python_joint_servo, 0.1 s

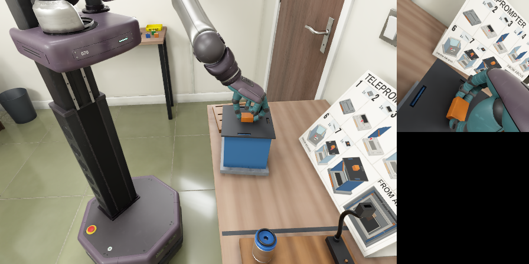R joints -79 96 -69 109 -39 -61 98, 497 231 172, 1 -1 -100, 84 54 0, 30, tips 15 23 124, 23 68 125, 6 68 125, -10 42 56, -22 42 50. Torso joints 884. Base. Camera 767 -311 592, -51 59 -63, 78 63 -4
arm.servo_j([-1.372, 1.668, -1.208, 1.905, -0.678, -1.068, 1.710])
arm.gripper.move(0.030)
arm.move_thumb(0.015, 0.023, 0.124)
arm.move_index(0.023, 0.068, 0.125)
arm.move_middle(0.006, 0.068, 0.125)
arm.move_ring(-0.010, 0.042, 0.056)
arm.move_little(-0.022, 0.042, 0.050)
torso.move(0.884)
base.move(0.000, 0.000, 0.000)

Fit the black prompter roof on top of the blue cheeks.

arm.servo_j([-1.372, 1.674, -1.201, 1.903, -0.669, -1.065, 1.706])
arm.gripper.move(0.016)
arm.move_thumb(0.018, 0.048, 0.116)
arm.move_index(0.022, 0.054, 0.121)
arm.move_middle(0.006, 0.056, 0.121)
